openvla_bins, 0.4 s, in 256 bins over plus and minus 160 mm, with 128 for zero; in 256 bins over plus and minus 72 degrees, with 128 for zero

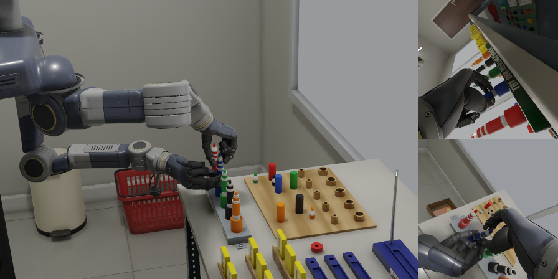R 24 53 1800, 4 92 40, 81 -26 52, 19, tips 14 30 124, 24 64 125, 6 64 125, -10 41 63, -22 40 57. L 24 101 1822, 100 -2 8, -8 -41 91, 12, tips 15 -33 124, 23 -60 125, 6 -61 125, -10 -43 56, -22 -41 51. Base. Camera 905, -4 -91 -41

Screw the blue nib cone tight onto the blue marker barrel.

129 128 128 126 85 109 52 128 128 128 128 128 128 128 128 128 128 127 129 128 128 129 128 128 128 128 128 128 1 128 128 128 128 128 128 128 128 128 128 128 128 128 128 128 128 128 128
